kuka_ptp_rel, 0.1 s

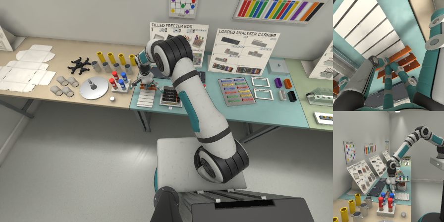R joints -27 57 78 0 45 37, 620 292 43, 0 0 -100, 99 -17 0, 6, tips 0 -11 147, 112 -36 129, 7 9 147, -7 9 147, -113 -37 129. Torso joints 779. Base. Camera 7 186 855, 45 -2 -89, -5 -100 0

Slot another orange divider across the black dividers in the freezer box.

GRIP(0.0)
SET_thumb({thumb_x 0.0, thumb_y 2.3, thumb_z 0.1})
SET_middle({middle_x -1.6, middle_y -2.2, middle_z 1.3})
SET_ring({ring_x 2.5, ring_y -2.2, ring_z 1.3})
